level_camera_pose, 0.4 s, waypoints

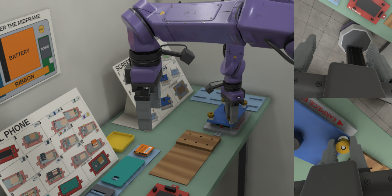R 272 732 1319, 0 100 0, 28 0 -96, 25. L -23 408 778, 0 100 0, 21 0 98, 94. Base. Camera 803, -3 43 90, 100 7 0
R568683580500600500528500404025 L494602445500600500521500598094 B500500500

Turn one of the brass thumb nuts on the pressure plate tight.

R567683580499600500520501402000 L494602444
